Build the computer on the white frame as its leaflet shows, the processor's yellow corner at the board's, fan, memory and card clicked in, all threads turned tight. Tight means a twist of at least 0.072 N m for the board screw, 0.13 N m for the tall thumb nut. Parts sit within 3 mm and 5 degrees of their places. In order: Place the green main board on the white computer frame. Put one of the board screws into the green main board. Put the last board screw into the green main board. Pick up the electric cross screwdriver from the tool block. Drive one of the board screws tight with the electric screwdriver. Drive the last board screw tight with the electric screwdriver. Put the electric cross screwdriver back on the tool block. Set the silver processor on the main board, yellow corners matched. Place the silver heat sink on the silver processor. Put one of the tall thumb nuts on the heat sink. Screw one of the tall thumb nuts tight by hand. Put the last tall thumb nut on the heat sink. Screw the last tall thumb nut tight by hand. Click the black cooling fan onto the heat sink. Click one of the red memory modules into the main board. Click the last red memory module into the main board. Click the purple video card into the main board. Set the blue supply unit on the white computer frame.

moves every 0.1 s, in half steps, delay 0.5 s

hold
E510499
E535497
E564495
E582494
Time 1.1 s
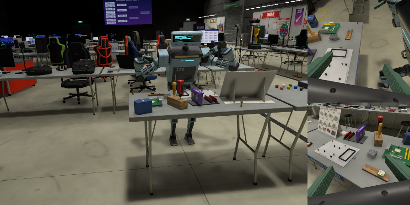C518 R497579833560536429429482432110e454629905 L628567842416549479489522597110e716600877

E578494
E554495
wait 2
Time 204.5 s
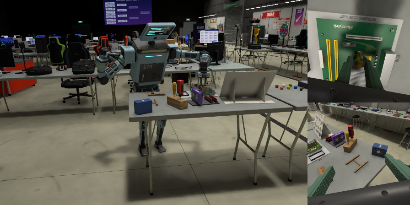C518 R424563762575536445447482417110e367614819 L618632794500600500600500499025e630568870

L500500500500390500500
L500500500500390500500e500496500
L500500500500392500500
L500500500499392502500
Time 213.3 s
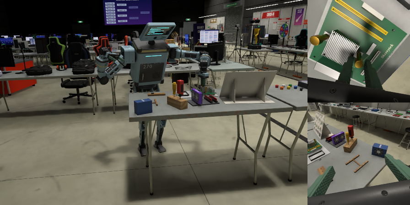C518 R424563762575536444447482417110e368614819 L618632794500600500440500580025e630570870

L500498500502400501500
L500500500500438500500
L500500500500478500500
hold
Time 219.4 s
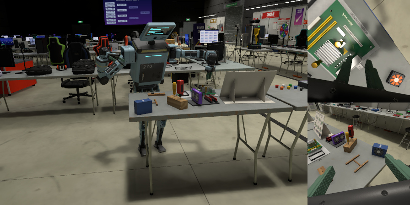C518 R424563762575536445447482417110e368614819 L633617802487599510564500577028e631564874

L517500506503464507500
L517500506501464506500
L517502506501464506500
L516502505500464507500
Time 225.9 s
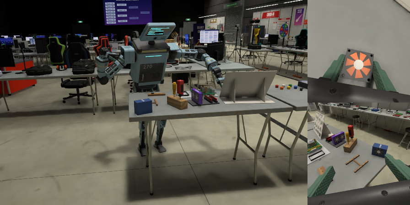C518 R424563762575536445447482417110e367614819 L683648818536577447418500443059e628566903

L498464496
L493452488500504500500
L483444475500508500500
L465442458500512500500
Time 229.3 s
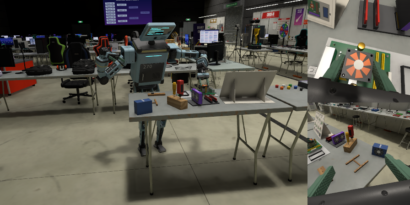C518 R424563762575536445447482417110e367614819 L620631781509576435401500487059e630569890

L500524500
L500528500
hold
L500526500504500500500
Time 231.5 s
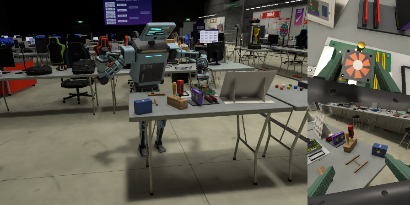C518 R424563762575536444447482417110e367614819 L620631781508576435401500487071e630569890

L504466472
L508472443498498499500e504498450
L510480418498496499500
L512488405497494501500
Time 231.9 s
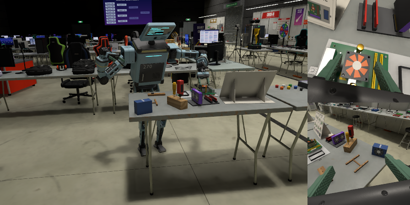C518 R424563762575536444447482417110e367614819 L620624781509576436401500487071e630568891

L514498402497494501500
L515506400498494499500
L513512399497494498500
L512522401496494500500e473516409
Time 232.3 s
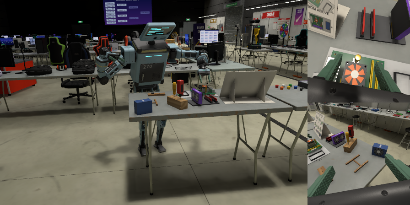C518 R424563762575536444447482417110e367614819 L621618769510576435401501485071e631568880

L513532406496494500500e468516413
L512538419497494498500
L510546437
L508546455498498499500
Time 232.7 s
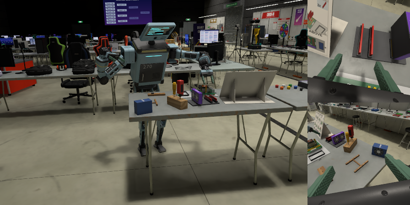C518 R424563762575536444447482417110e367614819 L624618750512575435402500482071e628571860

L505540470
L503524488
L501508498
L502502501
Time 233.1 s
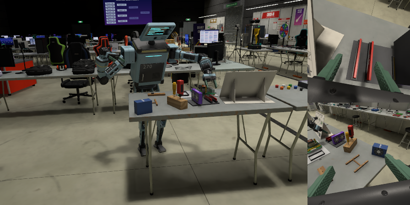C518 R424563762575536444447482417110e367614819 L626625731515574434402500478071e621575843

L500502500
L500504500500498500460
L498514499500498500460
L497528498500498500462
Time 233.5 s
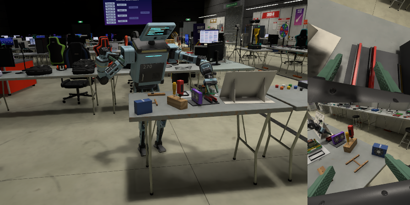C518 R424563762575536445447482417110e367614819 L627632726515573434403500477071e618578839

L500536496
L502534494
L500528493
L500520496
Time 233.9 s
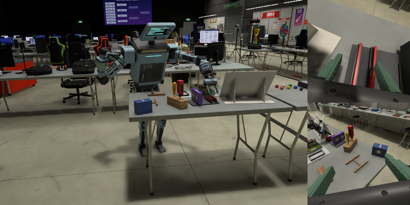C518 R424563762575536444447482417110e367614819 L627633726516573434403500477053e618579838

L501510498
L500504500
hold
hold
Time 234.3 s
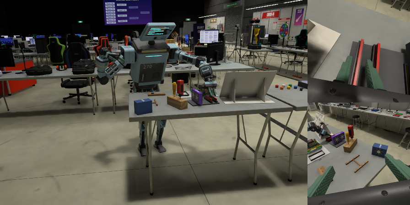C518 R424563762575536445447482417110e367614819 L627640725516573434403500476029e615582836

L500500500500500500471
hold
hold
hold
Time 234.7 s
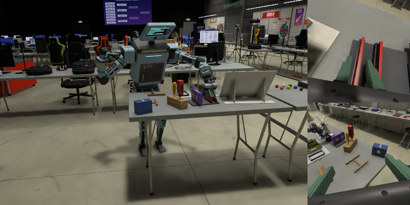C518 R424563762575536445447482417110e367614819 L627642725517573434403500476029e615583836

hold
hold
hold
L500494500
L500486500
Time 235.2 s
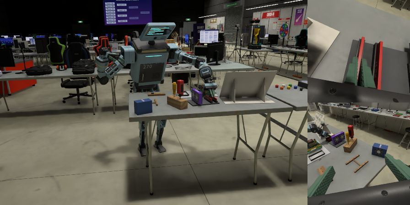C518 R424563762575536445447482417110e367614819 L627642725516573434403500476006e615583836

L500480500
L500476500
L500470500
L500464500
L497456501
L491450506e512472510
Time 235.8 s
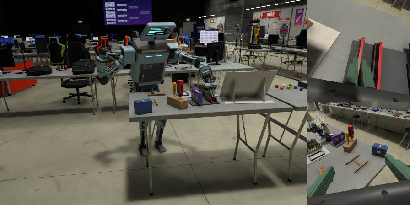C518 R424563762575536445447482417110e367614819 L627639725516573434403500476006e615582836

L473454528500504500500e523470527
L455464552500506500500
L445478574500506500500
L443490587
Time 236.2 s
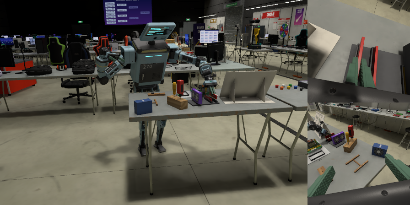C518 R424563762575536445447482417110e367614819 L627633725517573434403500476006e617579837

L448500595502506501500
L453504598502506501500
L459506600502506501500e521494578
L465508601502506501500e519488581
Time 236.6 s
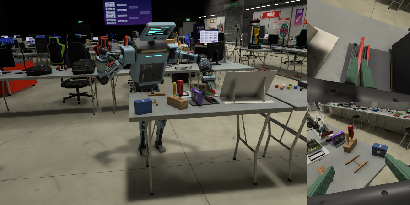C518 R424563762575536445447482417110e367614819 L620624732515573433402500478006e623574847

L472512601500506500500e514488585
L479518598500506500500e508492584
L489526583e504492572
L497536563502504501500
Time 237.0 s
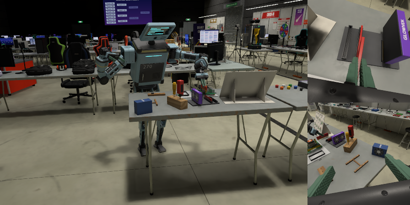C518 R424563762575536445447482417110e367614819 L609623753513573433402501482006e629574864

L502540537
L504538517
L502522504
L500508500
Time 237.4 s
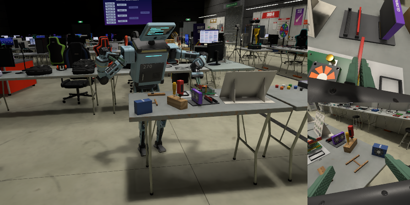C518 R424563762575536445447482417110e367614819 L604627776510573432401501486006e631571882

hold
hold
L500504500
L501508498500498500500
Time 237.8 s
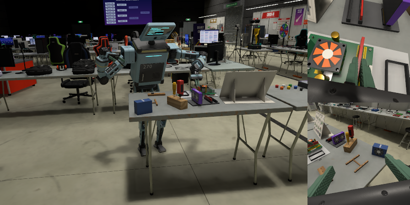C518 R424563762575536445447482417110e367614819 L604634781509573433401501487006e630572886

L501508498
L500508500
L498508499
L499508497
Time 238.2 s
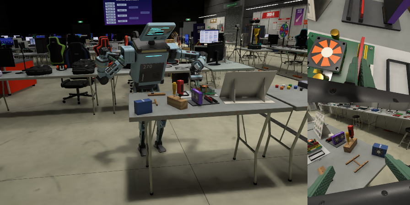C518 R424563762575536444447482417110e367614819 L604634781509573433401501487006e630573886

L501506498
L500504500
L501506503
L500506504
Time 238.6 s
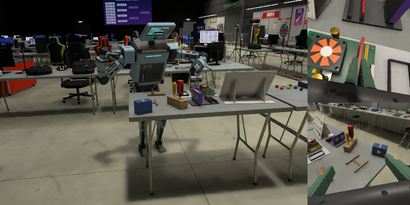C518 R424563762575536445447482417110e367614819 L604637781510573433401501486006e630573885

hold
L499502502
L500504500
L500508500
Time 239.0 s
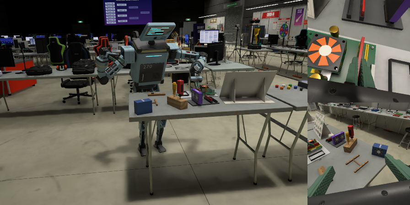C518 R424563762575536444447482417110e367614819 L604638781510573432401501486006e630574885

L500514500
L500520500
L501524498
L500528500
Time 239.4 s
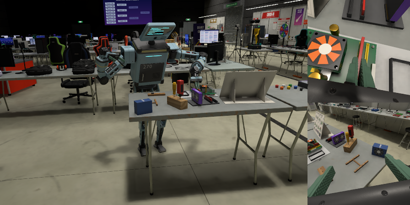C518 R424563762575536444447482417110e367614819 L604638781510573432401501487006e630574885

hold
hold
hold
L500520500
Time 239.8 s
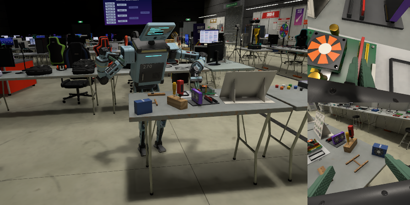C518 R424563762575536444447482417110e367614819 L604638781510572432401501487006e630574885

L500512500
L500504500
L500498500
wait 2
L500498500502500501510
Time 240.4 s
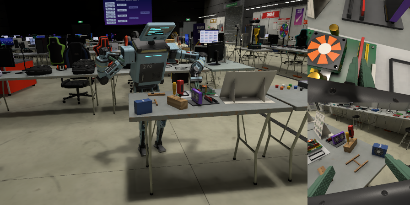C518 R424563762575536445447482417110e367614819 L604638781510572431401501487006e630575885

L500498500502500501507
hold
hold
L500498500
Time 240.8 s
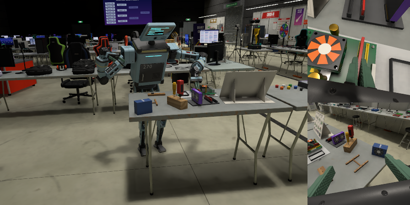C518 R424563762575536444447482417110e367614819 L604638781510573432401501487006e630574885

L500488500
L500474500
L500464500
L501462498
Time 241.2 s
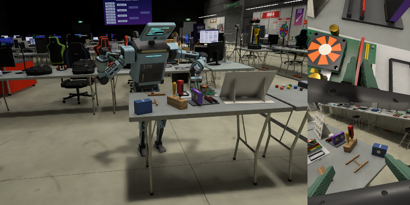C518 R424563762575536444447482417110e367614819 L604638781509573432401500487013e630574885

L503462488
L506464473
L512468445500498500500e501498455
L517478423500496500500e499502432
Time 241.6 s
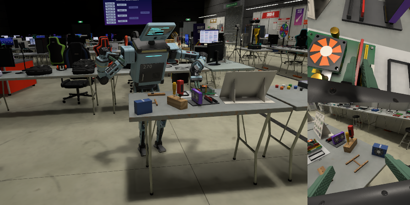C518 R424563762575536445447482417110e367614819 L604634781509573432401500487013e630572886

L519486405500494500500e496504419
L520494399
L520498399498494499500
L522504400498494499500
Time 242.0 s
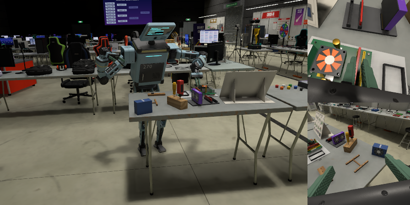C518 R424563762575536444447482417110e367614819 L605626777509573432401500486013e631571881

L522510400500494500500
L520516403500494500500e466510413
L518522414e465510422
L517528425498496499500e464514434
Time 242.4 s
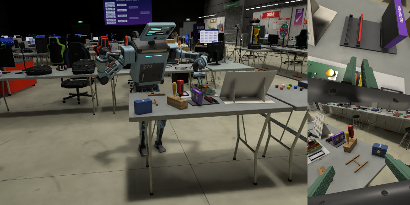C518 R424563762575536444447482417110e367614819 L610623756511573433401500483013e628573863

L513532444
L508530462
L505520482
hold
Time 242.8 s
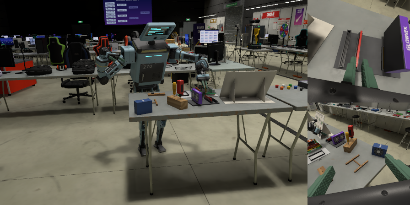C518 R424563762575536444447482417110e367614819 L614626732514573434402500479013e621576844

hold
hold
hold
hold
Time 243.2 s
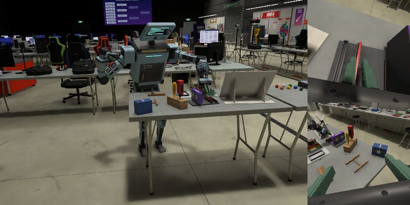C518 R424563762575536444447482417110e367614819 L616632723515573434403500478013e616579836

L500506500500498500516
L498514499
L498528496500498500500
L500536493
L501536491
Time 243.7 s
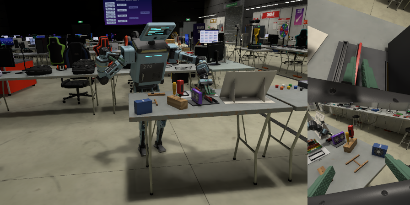C518 R424563762575536445447482417110e367614819 L616632723515573433403500477013e616579836

L502530494
L500518496
hold
hold
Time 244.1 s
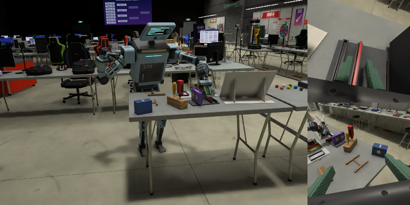C518 R424563762575536444447482417110e367614819 L616636723516573434403500476029e614582835

hold
L502500501500500500471
hold
hold
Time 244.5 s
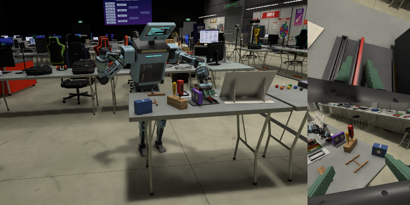C518 R424563762575536444447482417110e367614819 L616641722516573434403500476029e613584833

hold
hold
hold
L500498500
L500492500
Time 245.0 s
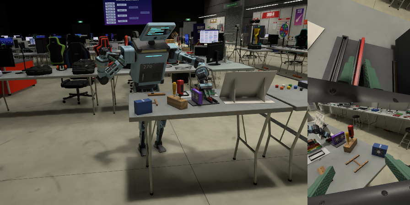C518 R424563762575536445447482417110e367614819 L617641722516573433403500476007e613584833

L500482500
L500476500
L500472500
L498468499
L497460501
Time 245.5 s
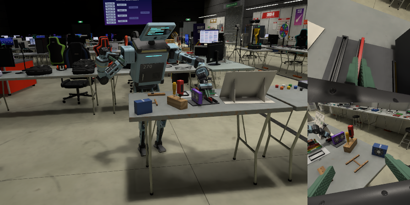C518 R424563762575536445447482417110e367614819 L617641722516573434403500476006e613583833

L496452502
L486452517500502500500e517472514
L467458543
L454470568500504500500
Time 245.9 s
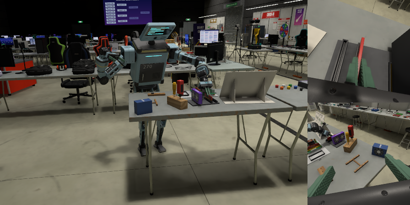C518 R424563762575536445447482417110e367614819 L616634722516573433403500476006e614581834

L452484585502506501500
L457496596502506501500
L461502601500506500500e532494576
L467506602500506500500e528492578
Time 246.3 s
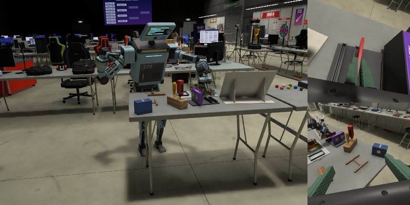C518 R424563762575536445447482417110e367614819 L611624728516573433403500477006e618576838

L472508606502506501500e525492583
L480510604502506501500
L489514602502506501500
L495520592500506500500
